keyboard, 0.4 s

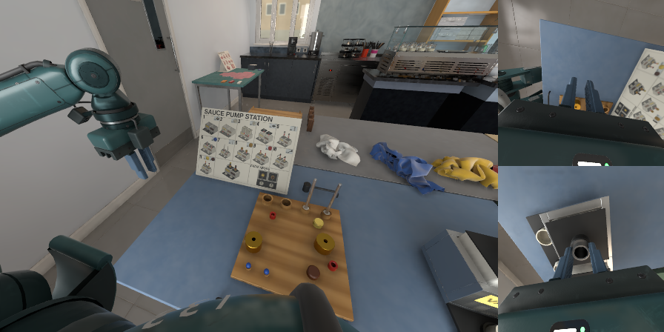R 567 343 150, 2 100 -1, 34 0 94, 29. L -245 258 305, 0 100 0, 34 0 94, 17. Base. Camera 518, 0 63 78, 100 0 0

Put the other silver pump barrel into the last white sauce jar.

R> f3 x28
